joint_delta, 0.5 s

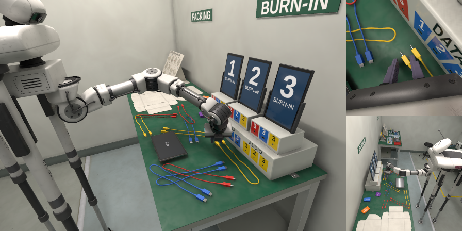R joints -18 96 106 85 -76 -96 -133, 816 -120 29, 19 46 -87, 92 -40 -1, 28. Torso joints 599. Base. Camera 457 -784 546, 22 87 -45, 95 -29 -10

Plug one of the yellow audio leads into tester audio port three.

R500485508493513510500500
